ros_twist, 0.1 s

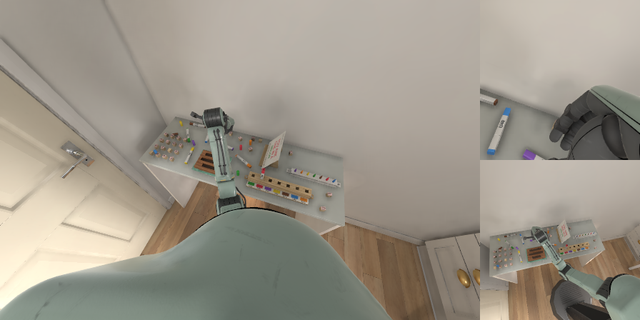R 654 260 132, 3 24 -97, 97 -24 -2, 22, tips 19 36 149, 30 76 150, 8 76 150, -13 49 80. Base. Head 13 55. Camera 100 17 747, 55 13 -82, 23 -97 0

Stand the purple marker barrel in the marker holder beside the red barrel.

twist: {linear: {x: 0.084, y: 0.075, z: -0.179}, angular: {x: -0.65, y: 0.08, z: -0.05}}
gripper: {position: 0.022}
thumb: {thumb_x: 0.000, thumb_y: 0.000, thumb_z: 0.000}
index: {index_x: 0.000, index_y: 0.000, index_z: 0.000}
middle: {middle_x: 0.000, middle_y: 0.000, middle_z: 0.000}
ring: {ring_x: 0.000, ring_y: 0.000, ring_z: 0.000}
cmd_vel: {linear: {x: 0.000, y: 0.000}, angular: {z: 0.00}}
head: {pan: 0.00, tilt: 0.00}
